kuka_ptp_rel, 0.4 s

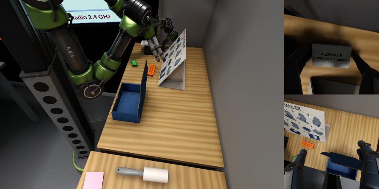R joints -19 0 143 31 -103 118, 439 -59 332, 42 0 -91, 0 -100 0, 126, tips 0 -75 146, 12 74 147, -12 74 147. L joints 19 37 35 24 -35 128, 700 431 22, 4 17 -98, 97 -24 0, 111, tips 0 65 146, 12 -63 147, -12 -63 147. Torso joints 780. Base. Camera 254 -725 750, 12 67 -73, 99 -17 0

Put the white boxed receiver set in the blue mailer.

R: PTP_REL {A1 0.01, A2 0.04, A3 -0.06, A4 0.01, A5 0.00, A6 -0.01}
L: PTP_REL {A1 0.03, A2 1.05, A3 -2.11, A4 0.50, A5 0.69, A6 -0.51}
L: GRIP(100.1)
L: SET_thumb({thumb_x 0.0, thumb_y -4.0, thumb_z 0.1})
L: SET_index({index_x 0.0, index_y 4.9, index_z 0.0})
L: SET_middle({middle_x 0.0, middle_y 4.9, middle_z 0.0})
